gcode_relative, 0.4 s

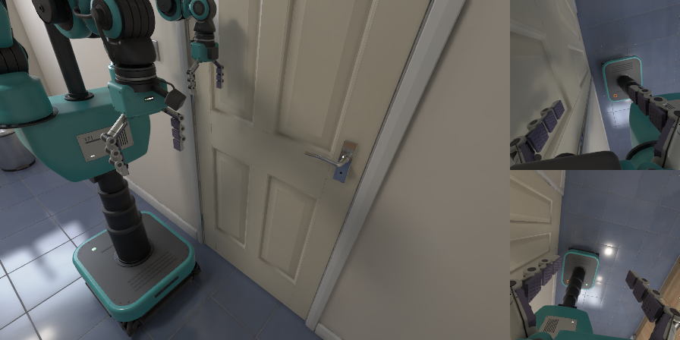R 567 -92 1125, 0 0 -100, 0 -100 0, 116. L 306 303 1127, 0 0 -100, 0 -100 0, 116. Camera 979 -312 1408, -47 67 -57, 79 61 7

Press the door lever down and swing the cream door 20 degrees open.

T1 G91 G1 X0.0 Y-0.3 Z-35.2
T2 G91 G1 X0.7 Y0.1 Z-35.2
